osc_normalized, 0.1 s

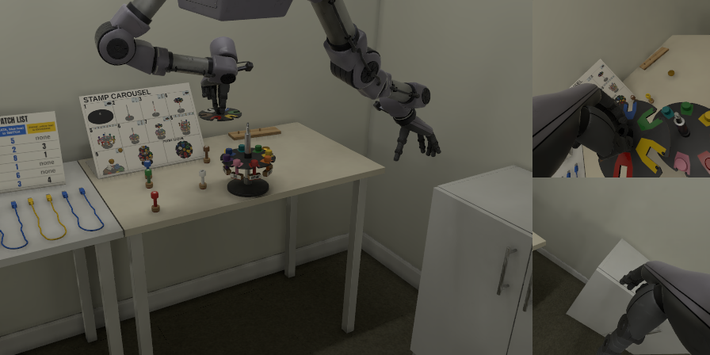R 604 17 991, 0 0 -100, 100 0 0, 96, tips 15 -12 123, 26 105 124, 5 106 125, -16 106 122, -40 102 103. L 149 408 1094, 0 0 -100, -17 -99 0, 18, tips 15 -29 125, 22 -63 126, 5 -62 126, -12 -43 57, -28 -40 52. Base. Camera -556 -1136 1608, 45 80 -41, 87 -49 1

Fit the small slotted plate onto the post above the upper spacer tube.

[0.000, 0.000, 0.000, 0.000, 0.000, 0.000, -1.00, 0.000, 0.000, 0.000, 0.000, 0.000, 0.000, 0.000, 0.000, 0.000, 0.000, 0.000, 0.000, 0.000, 0.000, 0.000, -0.002, 0.001, -0.018, 0.011, 0.004, 0.122, 0.94, 0.000, 0.000, 0.000, 0.000, 0.000, 0.000, 0.000, 0.000, 0.000, 0.000, 0.000, 0.000, 0.000, 0.000, 0.000, 0.000, 0.000, 0.000]
